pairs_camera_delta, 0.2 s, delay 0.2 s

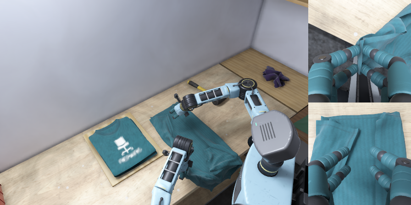R 139 64 1434, -23 31 92, 83 -42 35, 32, tips 19 -24 132, 19 24 131, -19 24 131, -19 -24 131. L 125 327 1092, 5 71 71, 47 -64 61, 0, tips 18 10 129, 19 -6 127, -19 -8 128, -19 7 128. Base. Camera 2049, -5 -71 -71

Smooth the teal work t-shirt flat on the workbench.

R: position x=-38 y=-17 z=+37 rotation rx=+2.0 ry=-1.5 rz=+0.7 index index_x=+0 index_y=-1 index_z=+0 middle middle_x=+0 middle_y=+0 middle_z=+0 ring ring_x=+0 ring_y=+1 ring_z=+0 | L: position x=+0 y=+0 z=+0 rotation rx=+0.0 ry=+0.0 rz=-0.1 thumb thumb_x=+0 thumb_y=-19 thumb_z=-10 index index_x=+0 index_y=+24 index_z=-15 middle middle_x=+0 middle_y=+26 middle_z=-16 ring ring_x=+0 ring_y=-26 ring_z=-16 | base forward=+0 left=+0 turn_left=+0.0
